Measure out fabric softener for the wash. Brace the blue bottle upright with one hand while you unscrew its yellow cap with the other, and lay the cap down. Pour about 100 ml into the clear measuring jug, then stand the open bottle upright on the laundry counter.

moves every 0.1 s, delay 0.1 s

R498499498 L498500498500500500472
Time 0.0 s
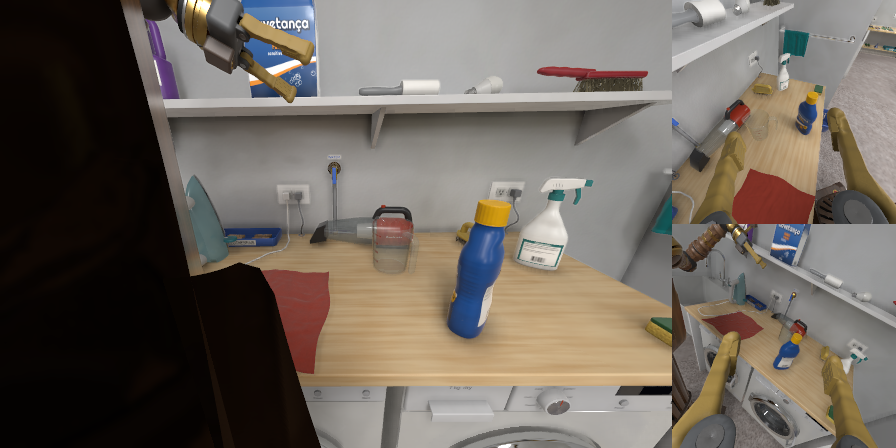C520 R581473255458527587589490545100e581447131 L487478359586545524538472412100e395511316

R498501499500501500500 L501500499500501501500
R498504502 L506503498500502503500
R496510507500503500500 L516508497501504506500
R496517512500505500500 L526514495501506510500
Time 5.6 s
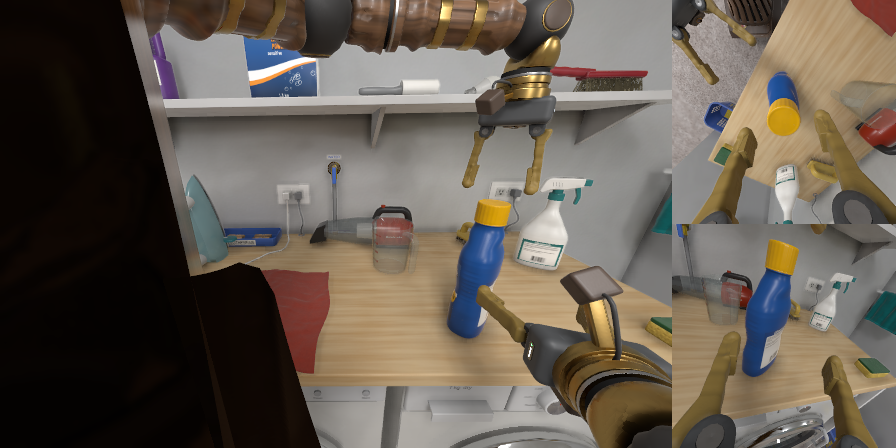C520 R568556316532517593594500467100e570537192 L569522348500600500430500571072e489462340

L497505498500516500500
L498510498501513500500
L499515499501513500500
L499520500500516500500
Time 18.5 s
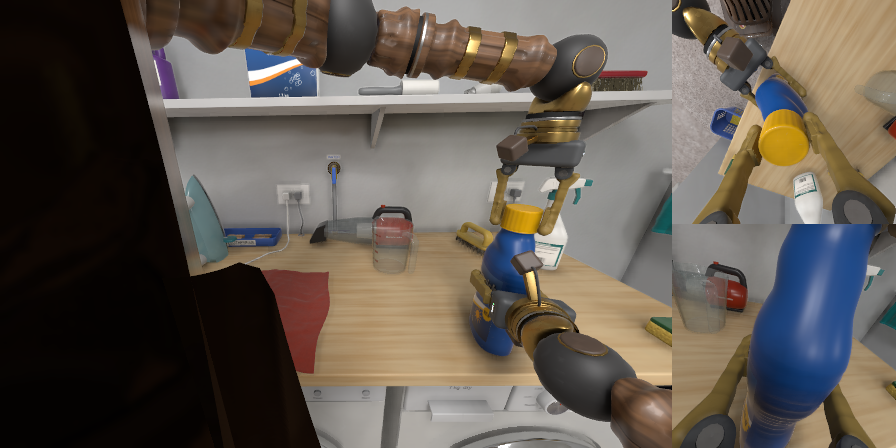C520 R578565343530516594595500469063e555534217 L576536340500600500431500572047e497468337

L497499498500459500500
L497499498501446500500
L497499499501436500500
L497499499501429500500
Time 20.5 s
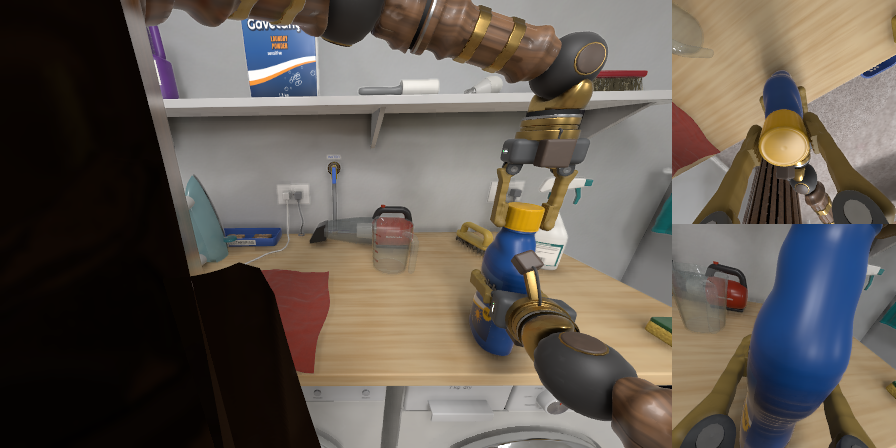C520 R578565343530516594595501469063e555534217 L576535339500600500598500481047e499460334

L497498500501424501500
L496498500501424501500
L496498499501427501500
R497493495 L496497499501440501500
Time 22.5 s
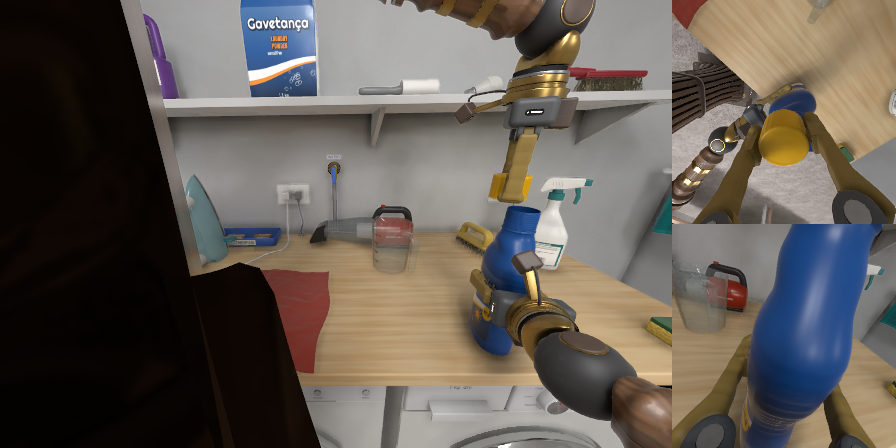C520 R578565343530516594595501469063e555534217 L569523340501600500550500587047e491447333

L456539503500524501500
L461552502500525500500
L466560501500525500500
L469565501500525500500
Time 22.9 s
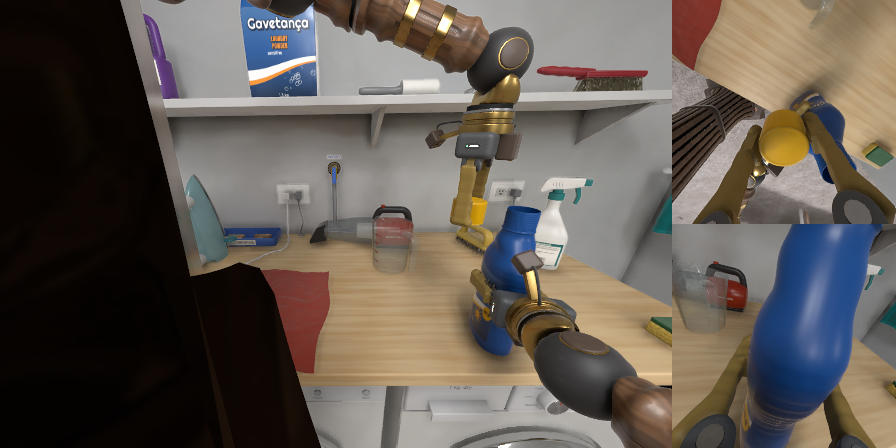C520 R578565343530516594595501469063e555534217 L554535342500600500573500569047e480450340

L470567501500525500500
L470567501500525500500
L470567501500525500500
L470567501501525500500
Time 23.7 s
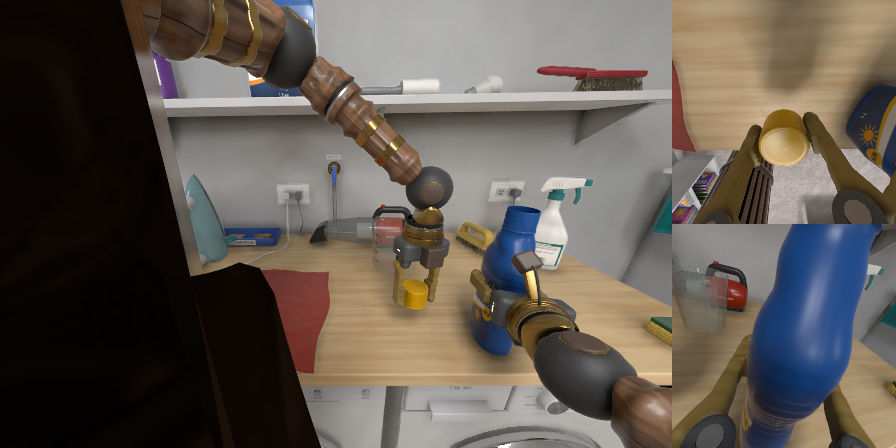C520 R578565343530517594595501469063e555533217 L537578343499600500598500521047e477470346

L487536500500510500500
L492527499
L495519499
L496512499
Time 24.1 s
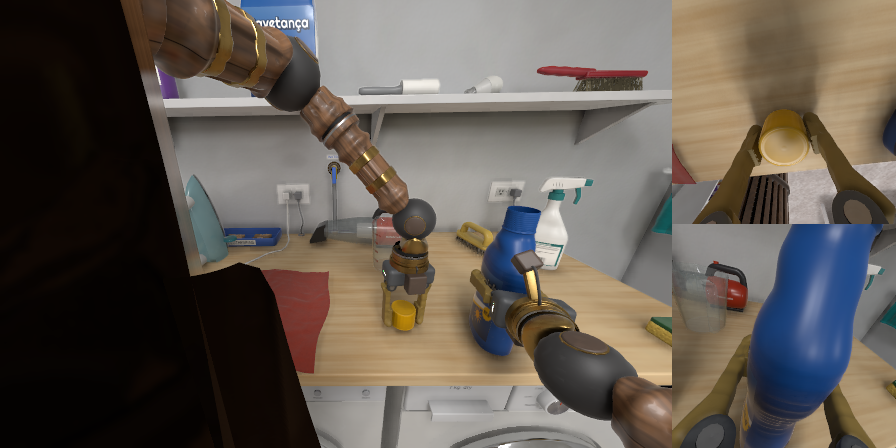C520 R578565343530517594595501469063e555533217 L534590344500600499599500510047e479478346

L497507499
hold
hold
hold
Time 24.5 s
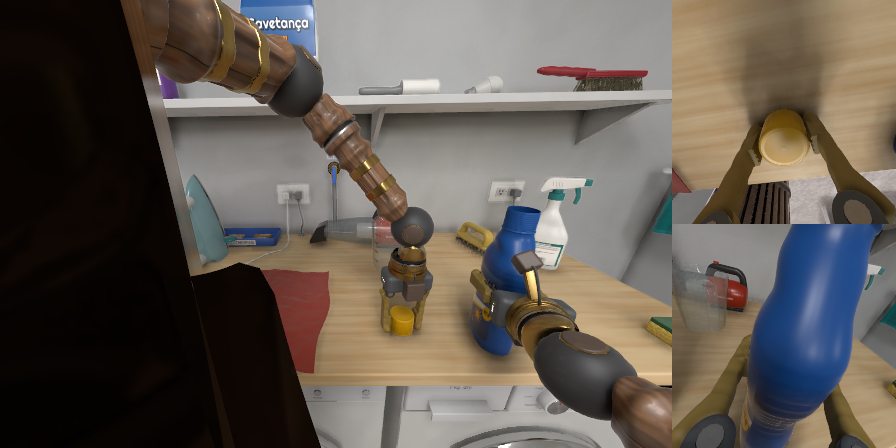C520 R578565343530517594595501469063e555533217 L533593344500600500600500510047e480480346

L498499499
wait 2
L498500499
L498501499
hold
L498501499
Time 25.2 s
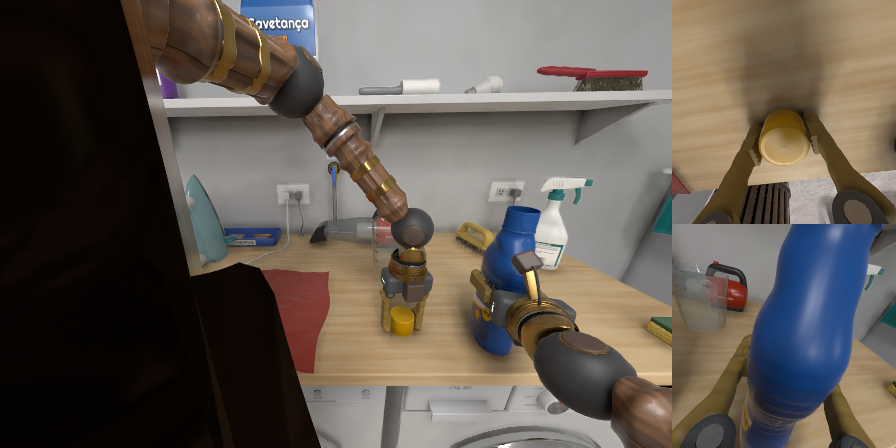C520 R578565343530516594595501469063e555534217 L533593344500600500600500510047e480480346

hold
hold
L498496498
hold
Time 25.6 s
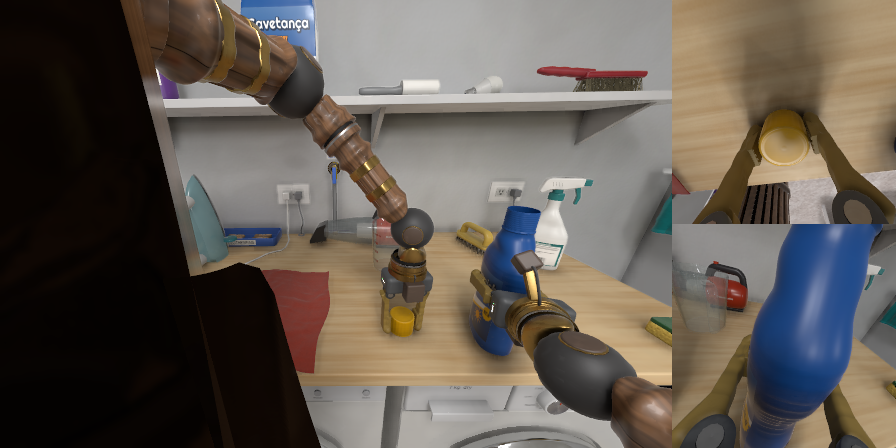C520 R578565343530516594595501469063e555534217 L533593344500600500599500510047e480480346

hold
hold
hold
hold
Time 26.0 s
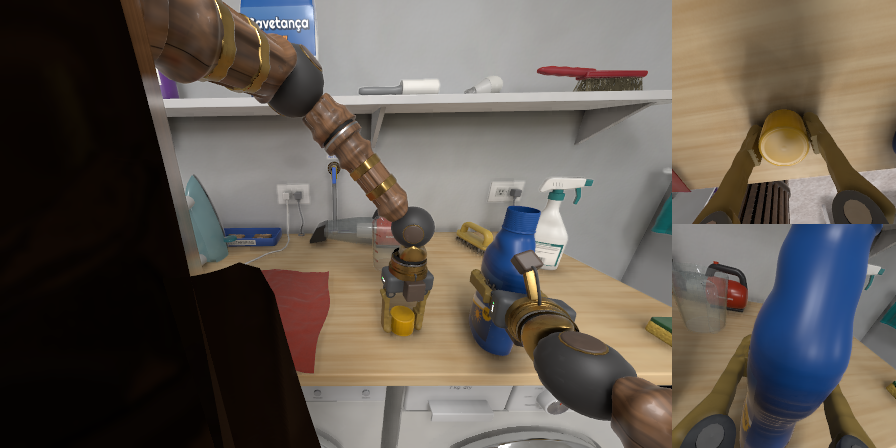C520 R578565343530516594595501469063e555534217 L533593344500600500600500510047e480480346

L498496498
hold
hold
hold
hold
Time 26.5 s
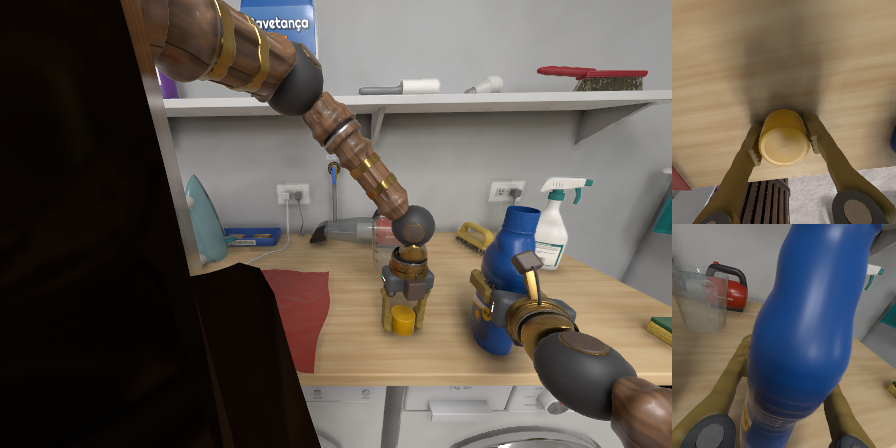C520 R578565343530516594595501469063e555534217 L534592343500600500600500510047e480479346

R497493495500500499537 L497501499500500500540
L497501499500500500540
L497501499500500500540
L498500499501500500540
L498499499501500500540
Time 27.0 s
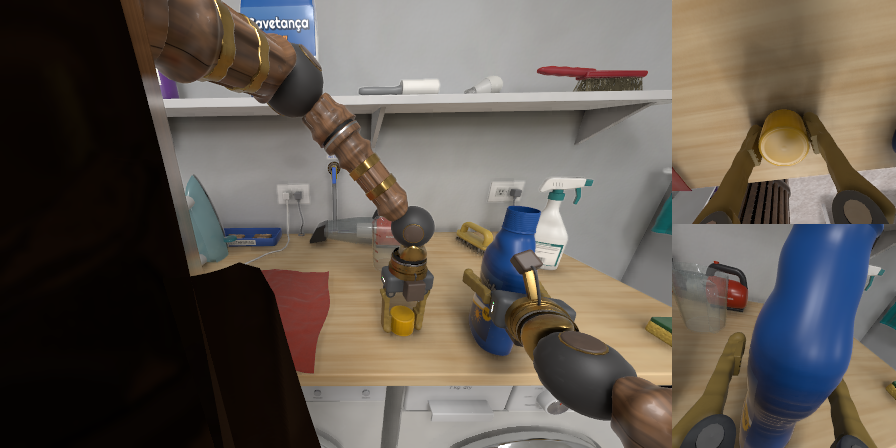C520 R577565343530516594595500469099e555533217 L533592343500600499600500510047e480480346

L498499499501500500540
L498499499500500500540
L498499499500500500526
hold
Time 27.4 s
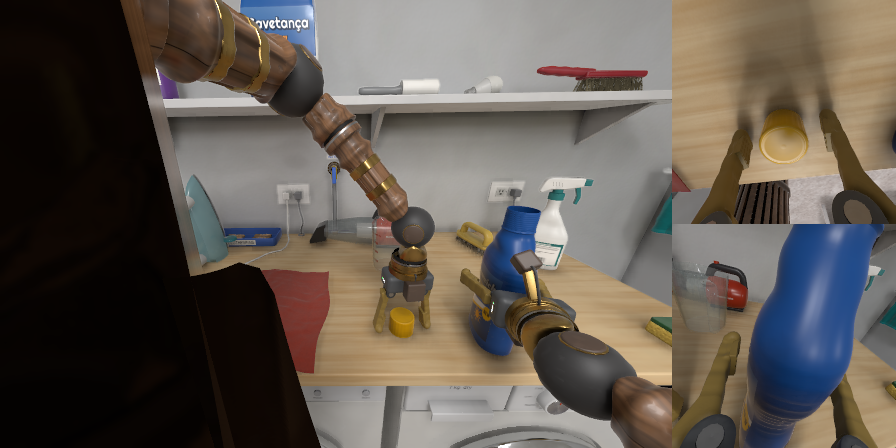C520 R577565343530516594595500469100e555533217 L533593344500600499600500510084e480480346

hold
R497493494 L497497499501500500500
R496493489 L497495500
R494492482 L497488500
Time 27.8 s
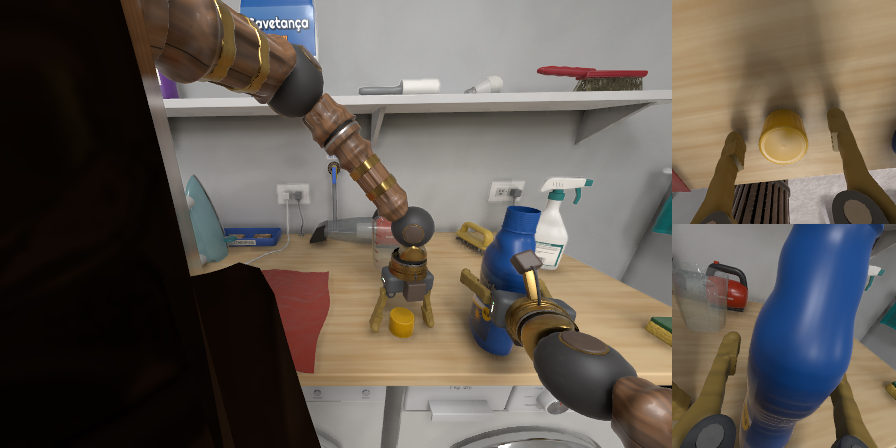C520 R577565343530516594595500469100e555533217 L534592344500600499599500510100e480480346

R490491470 L497474500
R488489459500500500500 L498460499501500500500
R488488449 L499449497503501500500
R492487444499498500500 L500446493506501500500
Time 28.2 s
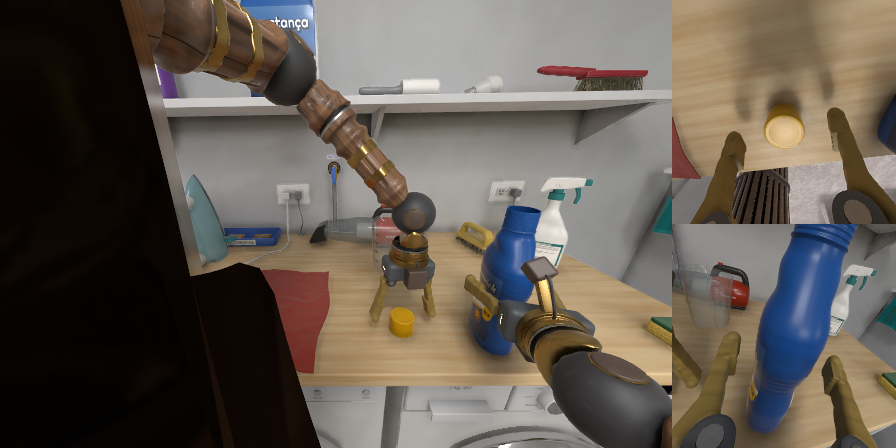C520 R575563334530517594595500469100e561536209 L533584344500600500600500510100e477476347

R504486444499496500500 L502452489510502499500
R518484448499493500500 L504463484514503499500
R534482455498491500500 L506475479519505498500
R545481462498489500500 L508484475522506498500
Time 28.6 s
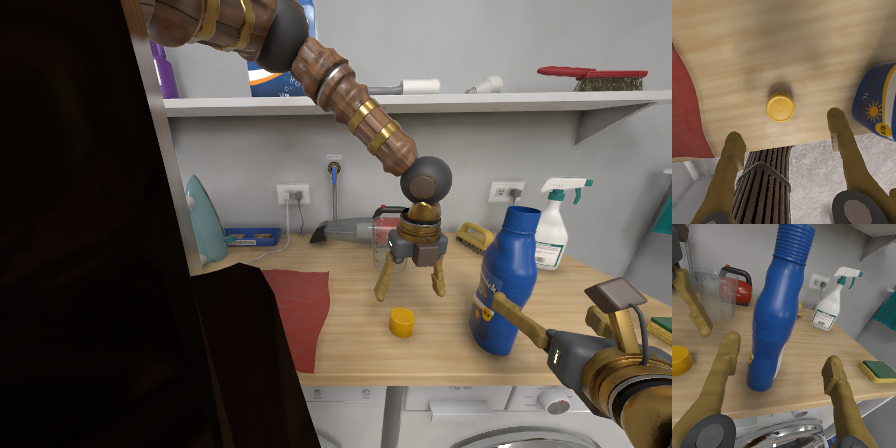C520 R576560319527518595596500472100e572535193 L535571341501600508600498508100e475465346

R553480473498488500500 L510489472525506498500
R557480484498488500500 L510492471525506497500
R559480498498488500500 L510492470526506497500
R559480508498488500500 L511492471525506497500
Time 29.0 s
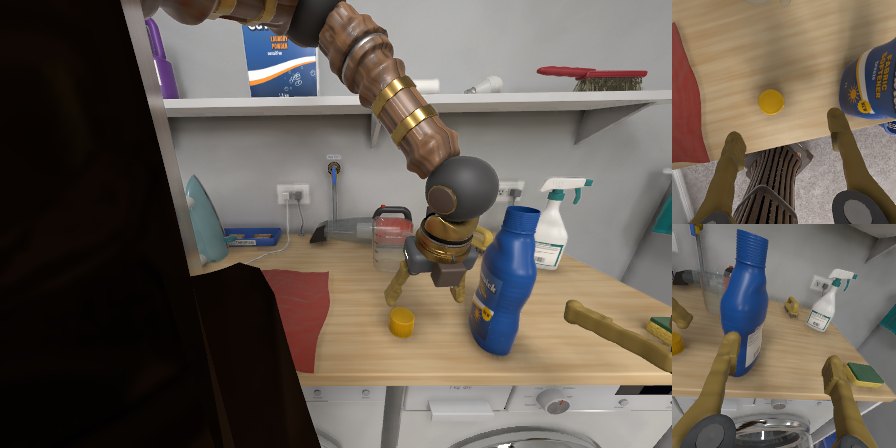C520 R594554310514521597599500486100e584525181 L538566332505593536600495499100e488459340

R554480514498489500500 L512492472525506497500
R546482515498490500500 L515492475525506497500
R534485512498493500500 L519491479526506497500
R523489508498495500500 L522491483526506497500
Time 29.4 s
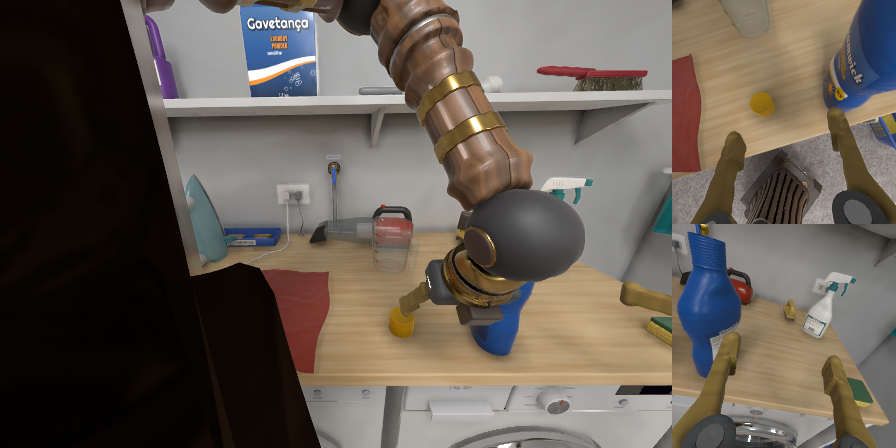C520 R611549314502523597600500498100e588516186 L543564324511579560599493491100e505459328

L526491487526507497500
L529491490526507497500
L531491491526506497500
L532490492526506497500
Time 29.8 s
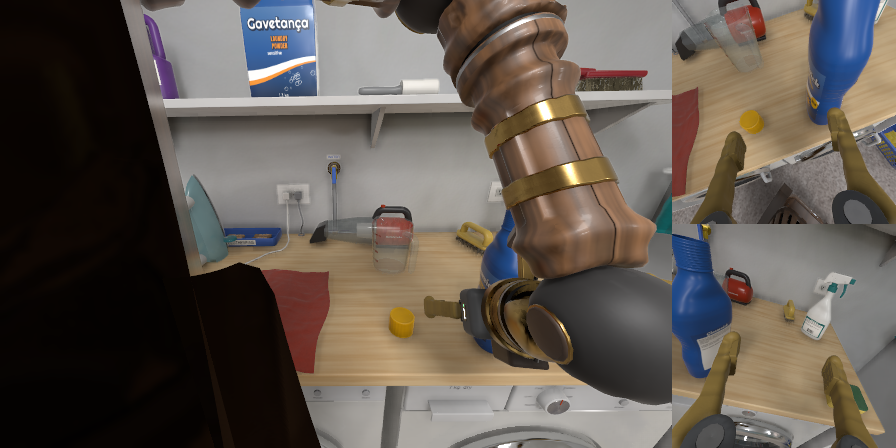C520 R616548316498524597600500502100e588513191 L551562321517562577598494483100e519464314

L532490491525506497500
L531490491525507497500e518534468
Re492503519 L528490492523506497500e512536476
L523492492520505497500e509533481
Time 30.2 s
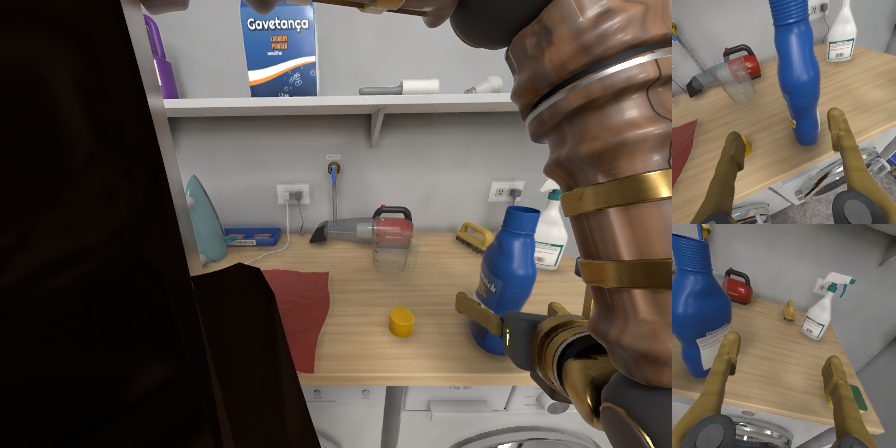C520 R616548316498524597600500502100e588513192 L561559318524538589597497475100e528472300

L517493494515504498500
L511495495510503498500
L506496497506502499500
hold
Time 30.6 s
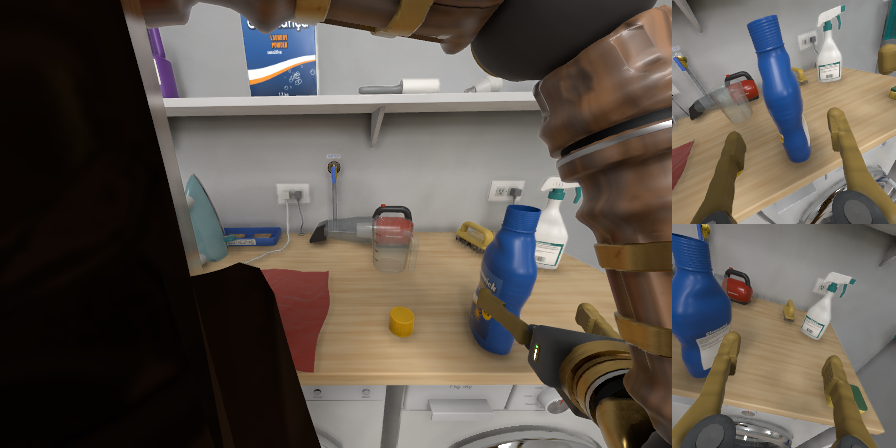C520 R616547316499524597600500502100e589513192 L569556317530519594595500470100e530479295

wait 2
R498497498
L498500499
L498500500
L499501503
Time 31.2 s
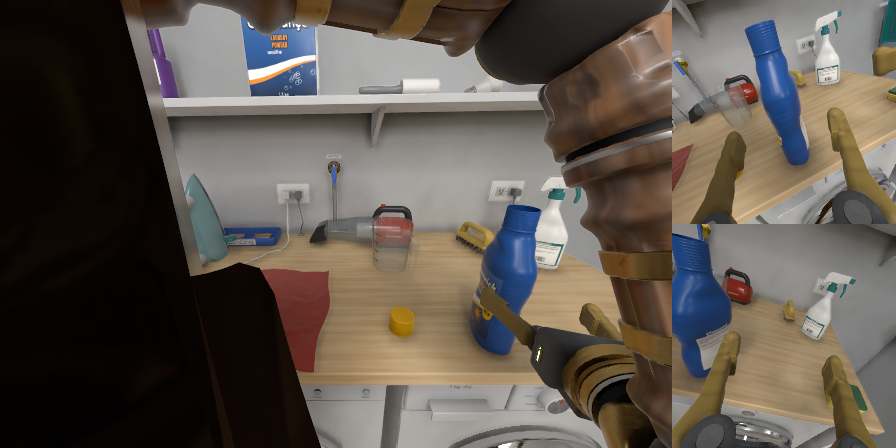C520 R616547316498524597600500502100e589513191 L569556316530517594595500469100e531479293

L501503509
L503505517
L506508524
L508510531500501500500
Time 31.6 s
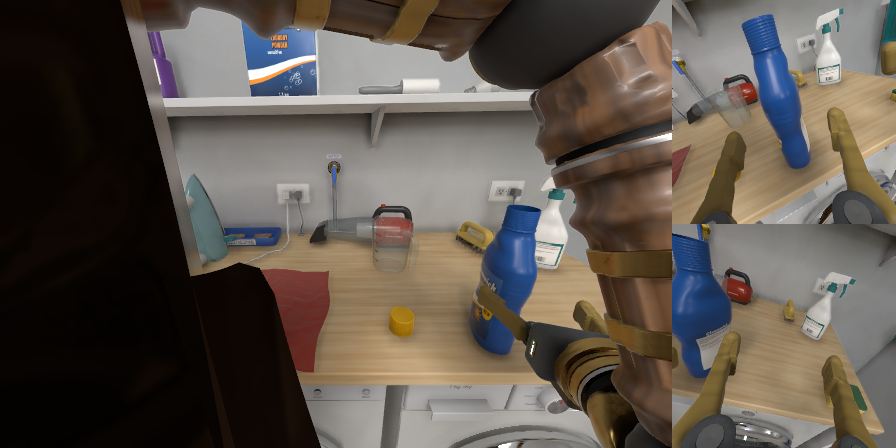C520 R616547316498524597600500502100e589513192 L570557320530517594595500469100e530480295

L510511536
L510512540
L510512540500501500500
L509511537
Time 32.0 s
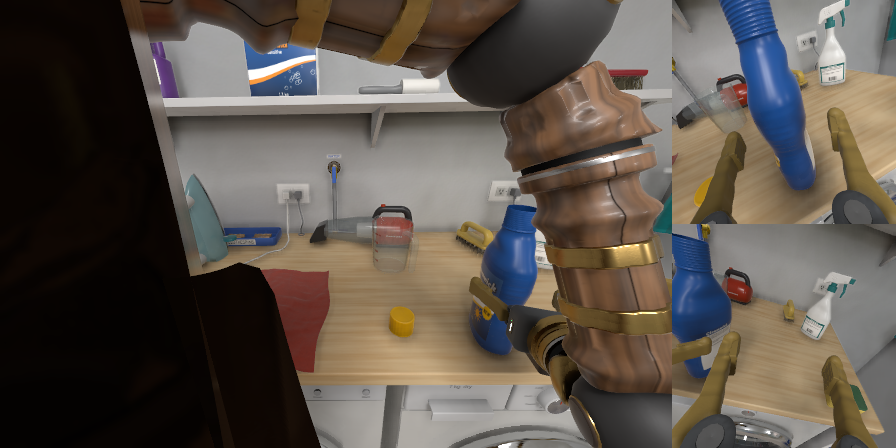C520 R616547316499524597600500502100e589512191 L574560330531517594595500469100e529482299

L508509531
L505507524500501500500
L503504516
L501502509
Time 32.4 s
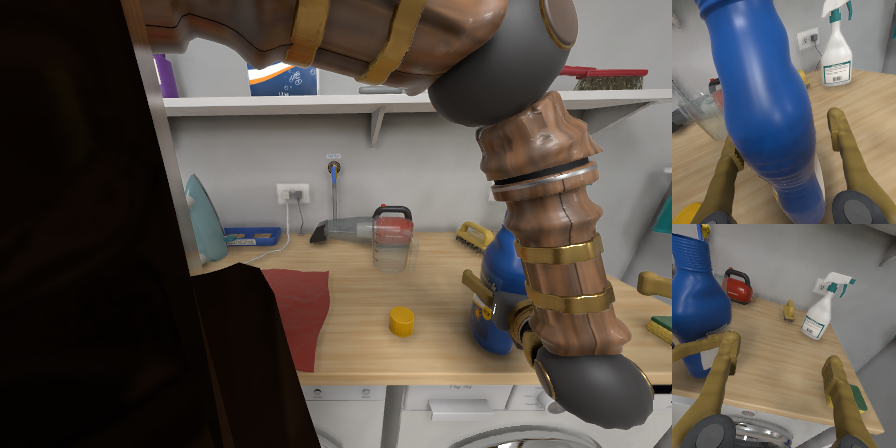C520 R616547316499524597600500502100e589512191 L577564342532517593595500468100e527486303

hold
hold
hold
L498499499500500500460
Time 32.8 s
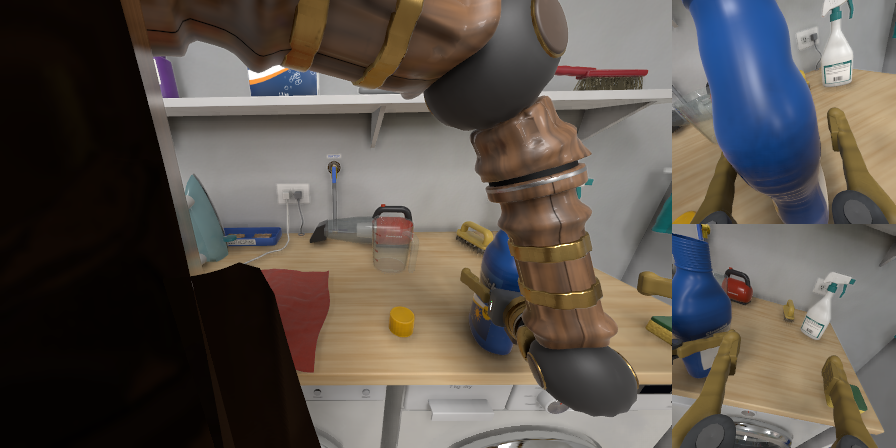C520 R616547316499524597600500502100e589512191 L578565343532517593595500467100e526486304

L498499499500500500460
L497499499500500500460
L497499499500500500460
L497499499500500500490
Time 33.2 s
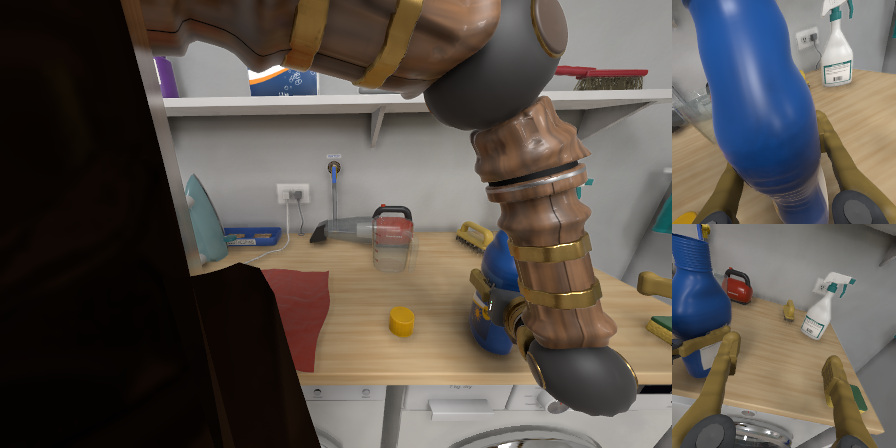C520 R616547316498524597600500502100e589513191 L578565344532517593595500467065e526486304

L497499499499500500490
L497499499499500500490
hold
hold
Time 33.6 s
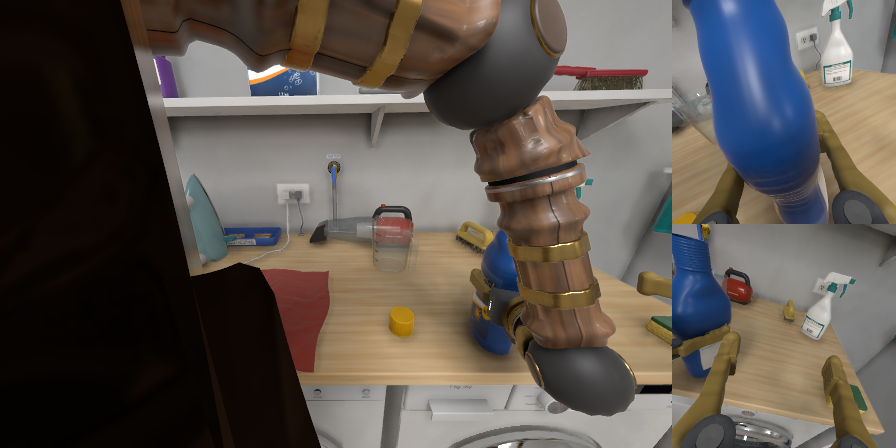C520 R616547316498524597600500502100e589513191 L578565344532517593594500467063e526486304

hold
hold
hold
hold
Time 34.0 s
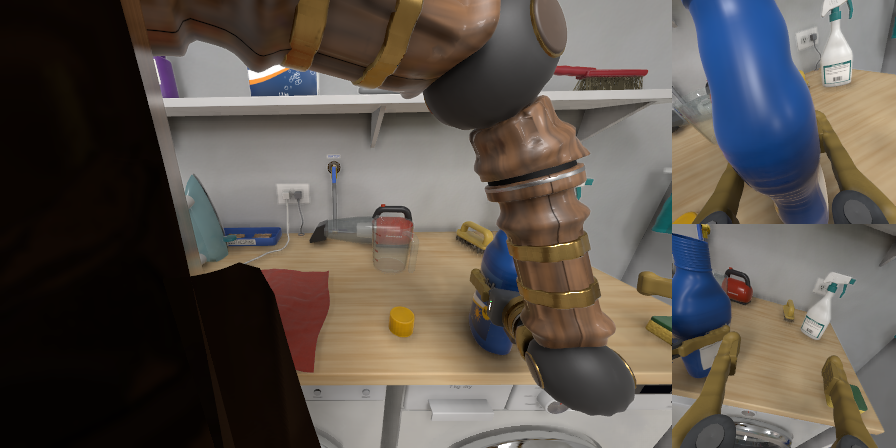C520 R616547316498524597600500502100e589513191 L578565344532517593594500467063e526486304

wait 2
L497495498
L497491498
L497485499
L498479499
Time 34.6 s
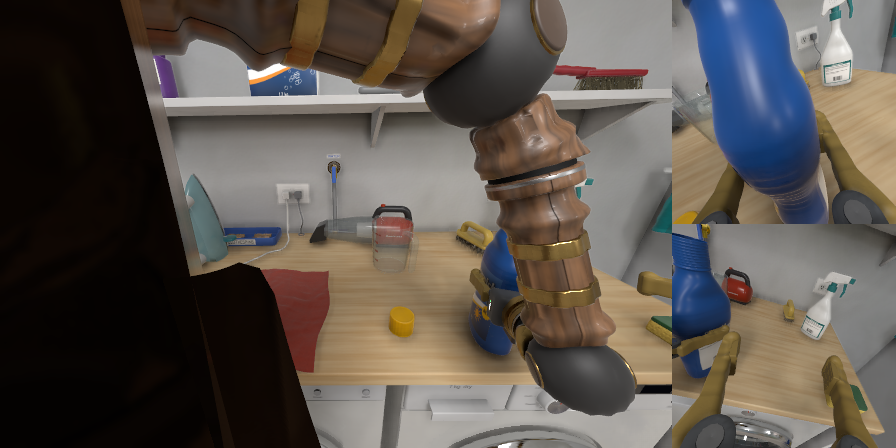C520 R616547316498524597600500502100e589512191 L577565343532518593594500467063e526486304

L499478499
L498480498
L498485499
hold
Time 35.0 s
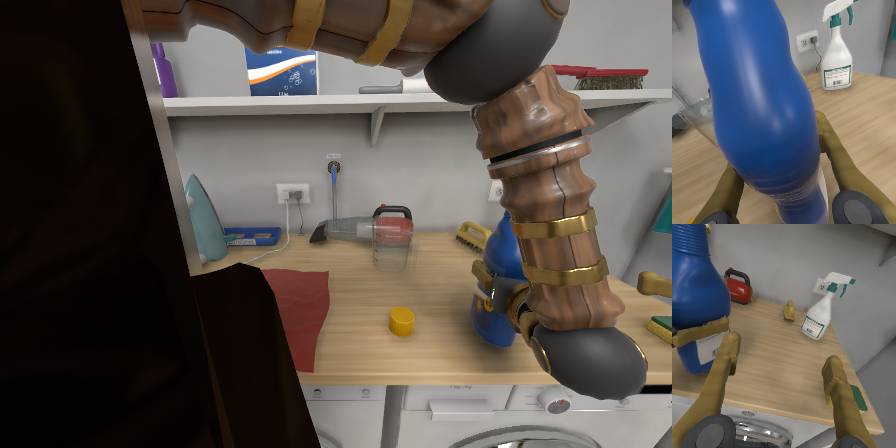C520 R616547316498524597600500502100e589512191 L577559343532518593594500467063e526480305

L498494499
hold
hold
hold
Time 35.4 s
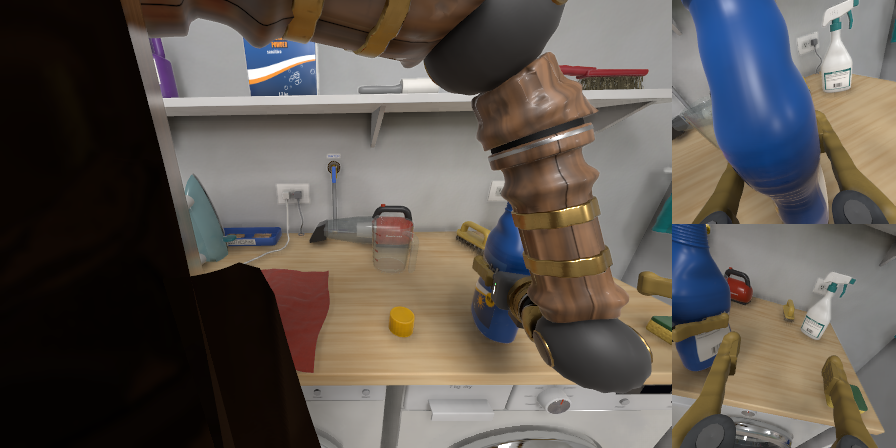C520 R616547316498524597600500502100e589512191 L577557343532518593594500467063e526479305

L492495500e502505497
L486493502e500503502
L476490505501499501500e497498506
L466487508501499502500e493492513
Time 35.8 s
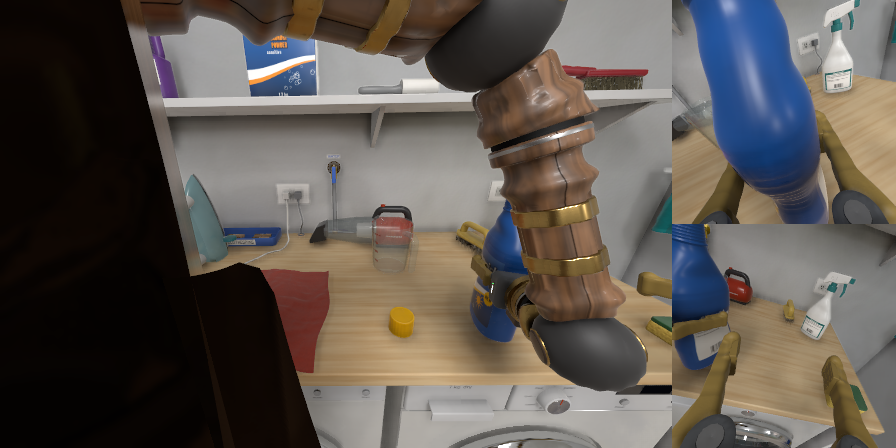C520 R616547316498524597600500502100e588513191 L576557344533518593594500467063e526478305

L454484513501499503500e490486517
L444481516501499504500e487481520
L437479521502498506500e482479525
L433480525502497507500e474484535
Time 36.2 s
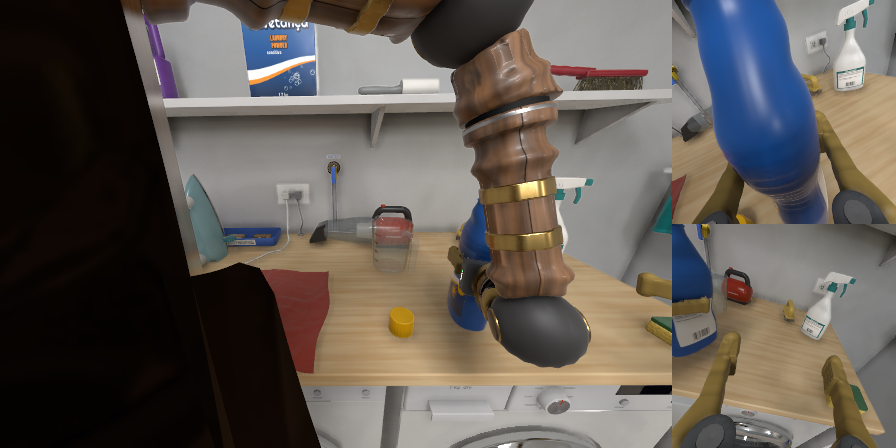C520 R616548316498524597600500502100e588513191 L566554347532518593594503467063e523472310

L433483530503497510500e472487535
L434487535503497512500
L437490540504496515500
L439493543504496517500
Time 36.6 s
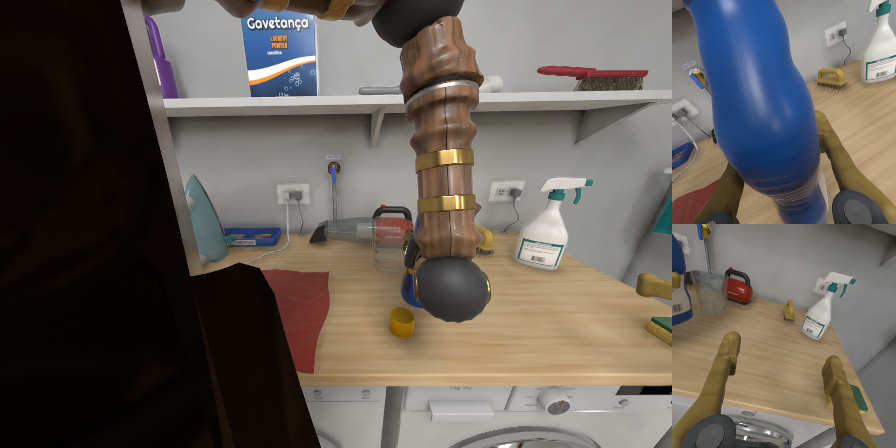C520 R616548316498524597600500502100e588513191 L547549355529518594594511469063e514465320

L440496546505495519500e481496518
L441497549505495520500e484499515
L442498550505495521500e486502513
L444498550505495521500e486503513
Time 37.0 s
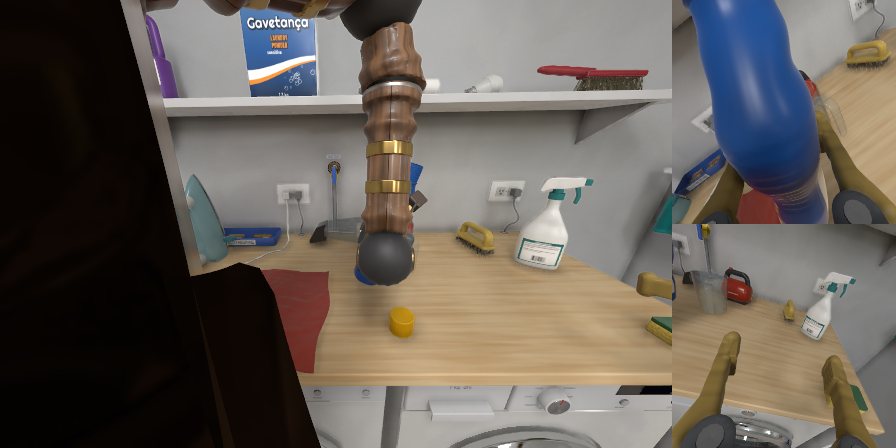C520 R616548316498524597600500502100e589513191 L526547372520519596591533475063e507462327

L448500550505495521500e490509511
L453503551505495522500e492514510
L461508553506495523500e497524508
L469512553506495524500e502531505
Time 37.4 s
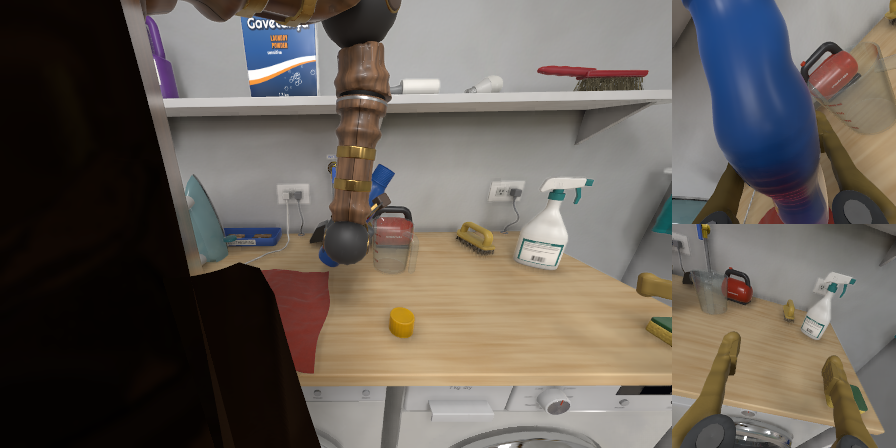C520 R616548316498524597600500502100e589513191 L511548386512517598584551480063e502463332

L478513551506496524500
L484514546505496524500
L490511537504497524500
L493508528504497523500
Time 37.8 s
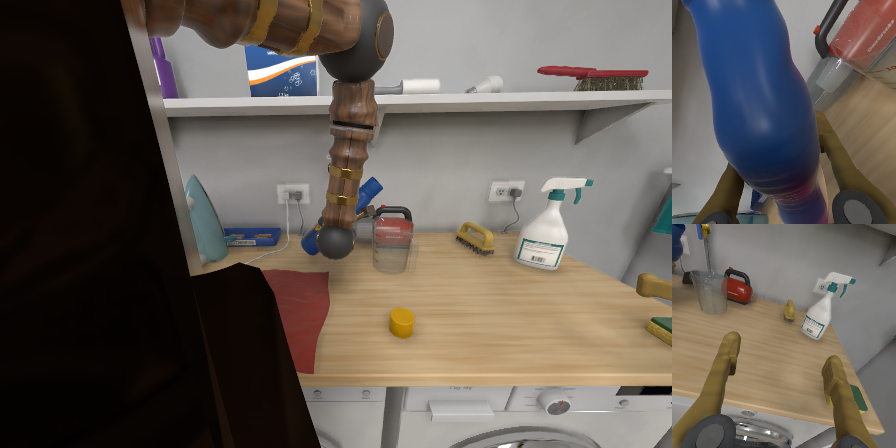C520 R616548316499524597600500502100e588513191 L501554405503512599567574489063e501472334

L496502518504498521500
L498498510503499519500
L499495504502499517500
L500493500502500514500
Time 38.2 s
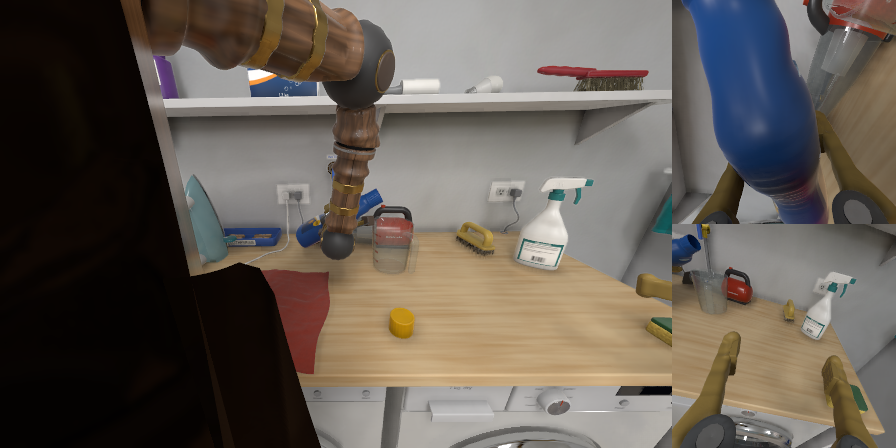C521 R616548316499524597600500502100e588513191 L500556414498508600548587494063e503479333

L499494498502500511500
L499494498502500508500
L498495498501500506500
hold
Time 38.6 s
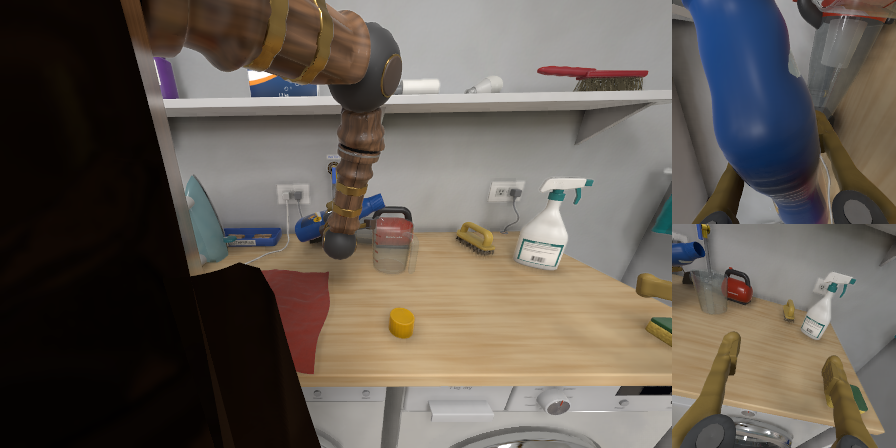C520 R616548316498524597600500502100e588513191 L500555414496506600537593495063e505480332

hold
hold
hold
hold
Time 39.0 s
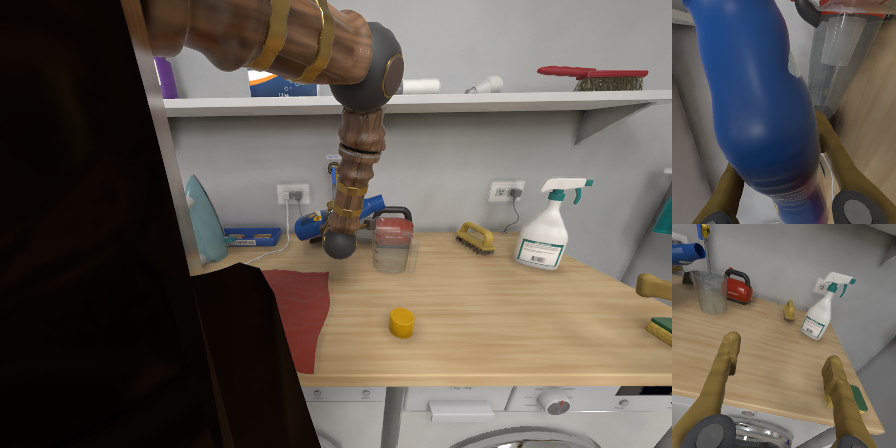C520 R616548316498524597600500502100e588513191 L500555414496506600534594495063e505480332

hold
L499496497
hold
hold
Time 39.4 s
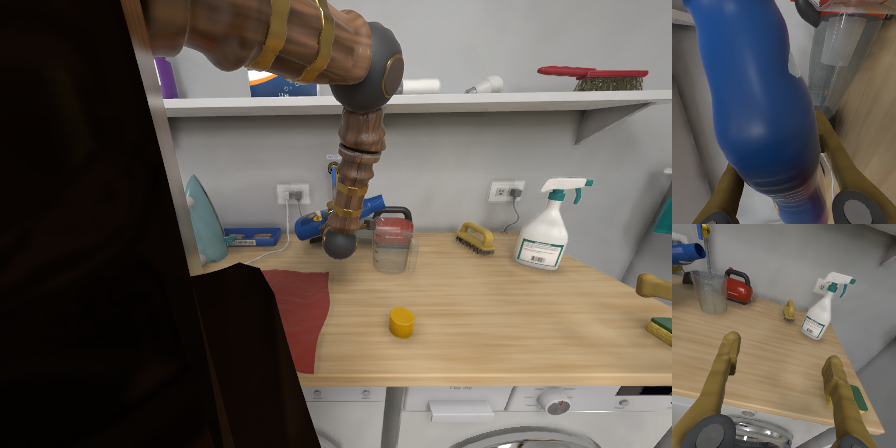C520 R616548316498524597600500502100e588513191 L500555414496506600534594495063e505480332

L498496498
hold
hold
L497496498501500502500
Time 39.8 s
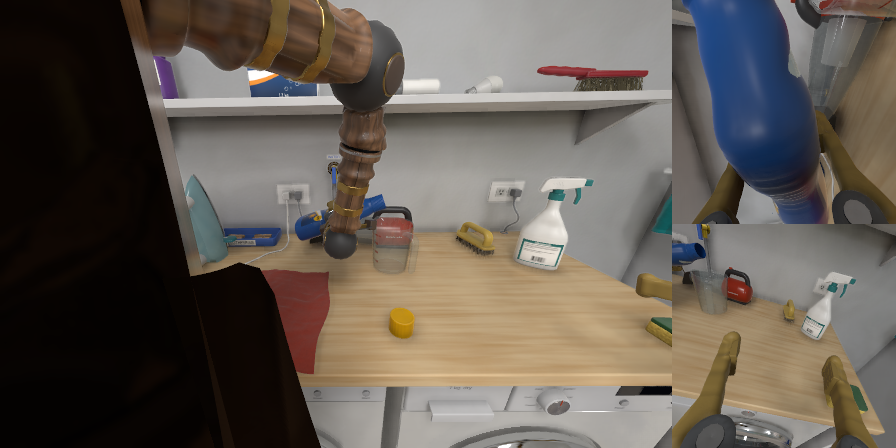C520 R616548316498524597600500502100e588513191 L500555414497506600534594495063e505479332

L497496498501500503500
L497495498501500505500
L497495499501500506500
L497494499501500506500
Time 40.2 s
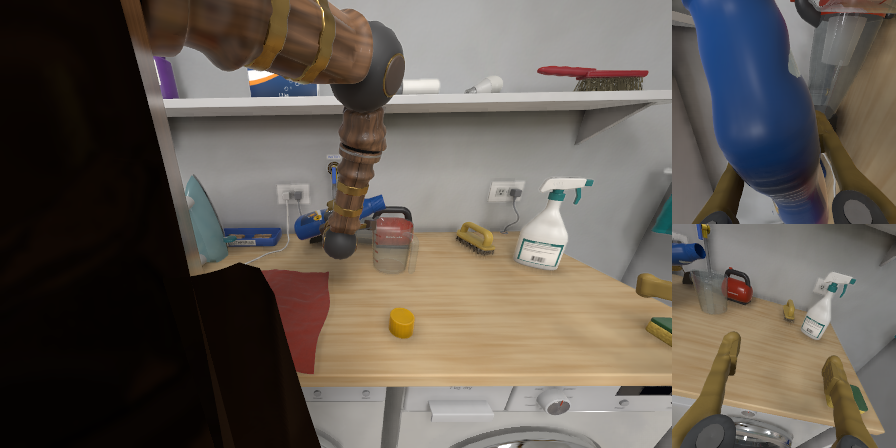C520 R616548316498524597600500502100e588513191 L500555414496506600532595496063e505480331

L497494499501500506500
L497494498501500506500
L497494498501499506500
L497494498501499506500
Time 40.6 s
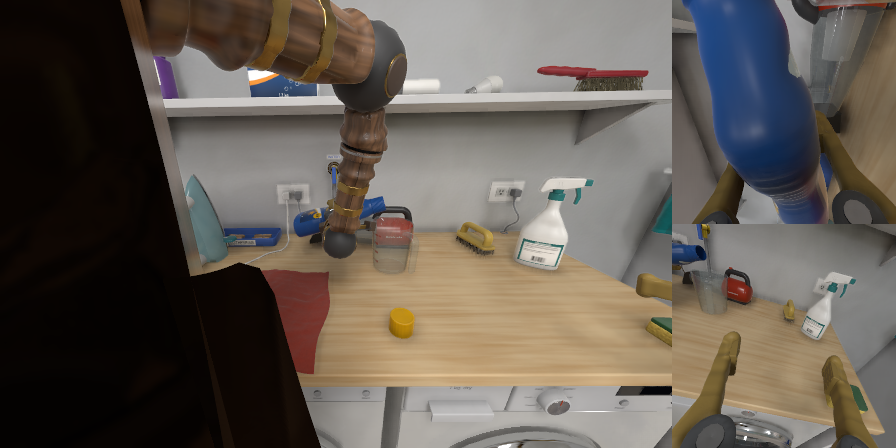C520 R616548316498524597600500502100e588513191 L500554414496505600527596496063e506480331

L498495499501500506500
L498495499501500506500
L498495499501500505500
hold
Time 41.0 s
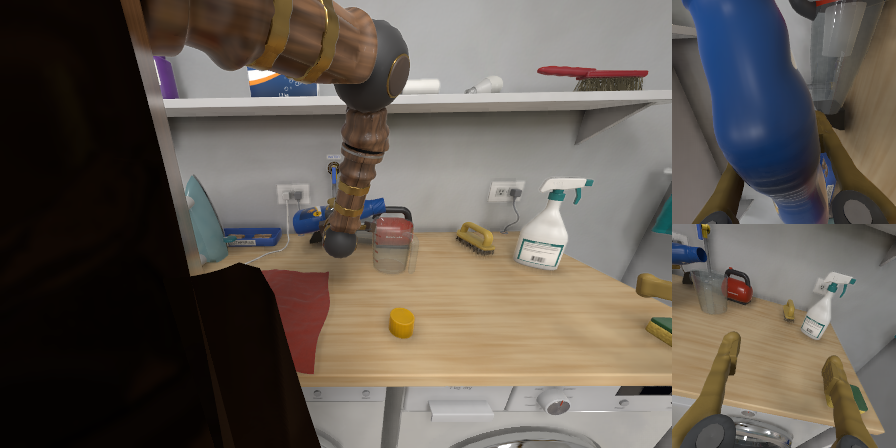C520 R616548316498524597600500502100e588513191 L500553414496504600522597497063e506480330

L498496498
hold
hold
hold
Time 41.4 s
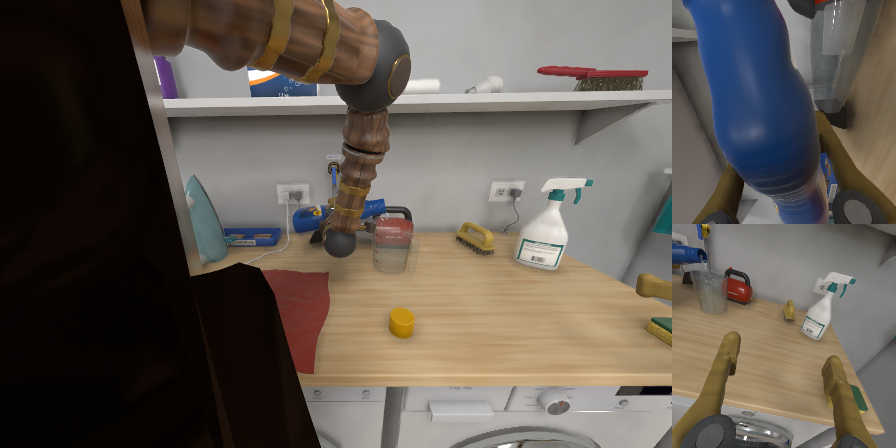C520 R616548316498524597600500502100e588513191 L500553414495503600519598497063e507480330

hold
hold
hold
hold
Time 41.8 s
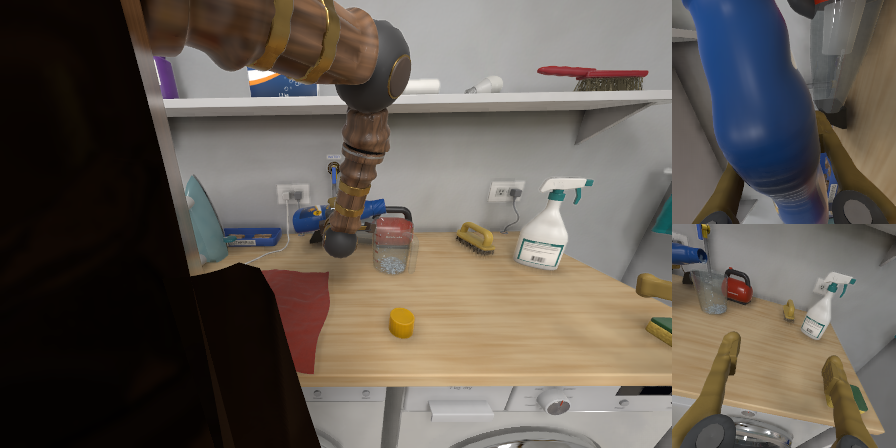C520 R616548316498524597600500502100e588513191 L500553414495503600519598497063e507480330

hold
hold
hold
hold
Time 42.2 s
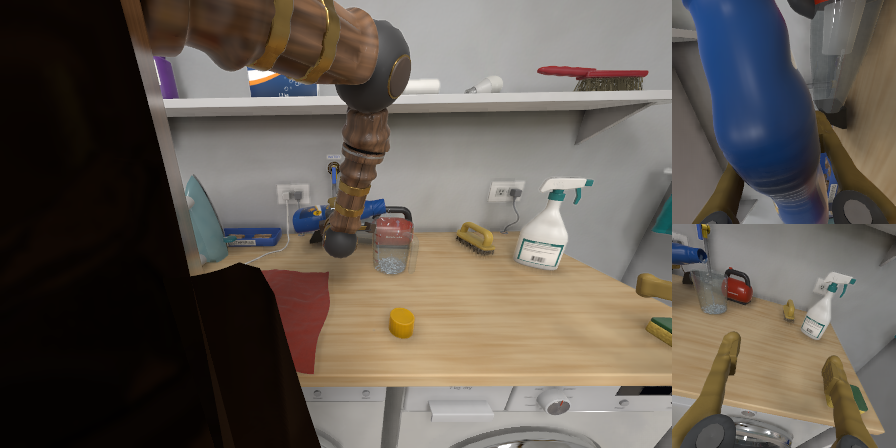C520 R616548316498524597600500502100e588513191 L500553414495503600519598497063e507480330

hold
hold
hold
hold
